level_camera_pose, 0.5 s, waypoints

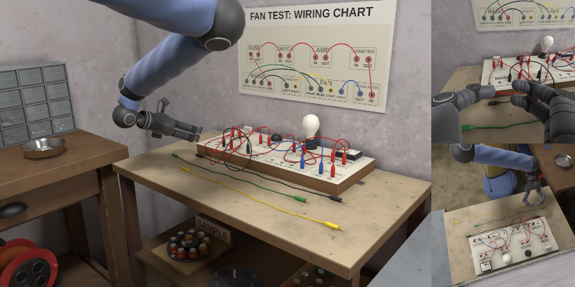R -93 374 1263, 74 37 56, 58 8 -81, 28, tips 0 -25 159, 15 25 160, -15 25 160. Base. Camera 496, -1 32 95, 100 4 0
R477594566574537556558508419028t500500500i500500500m500500500 B500500500

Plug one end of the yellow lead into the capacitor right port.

R470593556543566562532553421027
